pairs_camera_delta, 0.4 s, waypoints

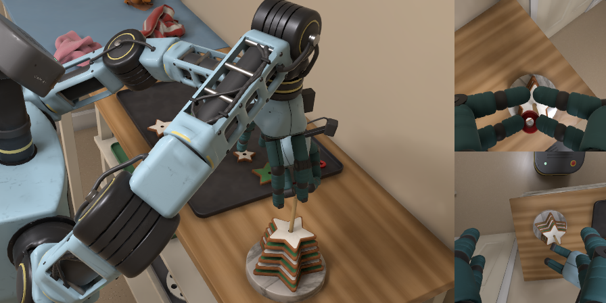R 64 23 864, -4 79 61, -37 -58 73, 112, tips 19 -66 131, 19 66 131, -19 66 131, -19 -66 131. L 150 65 1060, 43 76 48, -18 60 -78, 1, tips 19 10 106, 19 -8 106, -19 -14 109, -19 14 109. Base. Camera 912, 4 -79 -61

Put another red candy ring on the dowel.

R: position x=+0 y=-1 z=+1 rotation rx=+0.0 ry=+0.0 rz=-0.1 | L: position x=-1 y=+7 z=-7 rotation rx=-0.2 ry=+0.3 rz=-0.1 grip=-1 thumb thumb_x=+0 thumb_y=+0 thumb_z=+0 middle middle_x=+0 middle_y=+6 middle_z=-4 ring ring_x=+0 ring_y=-6 ring_z=-3 | base forward=+0 left=+0 turn_left=+0.0
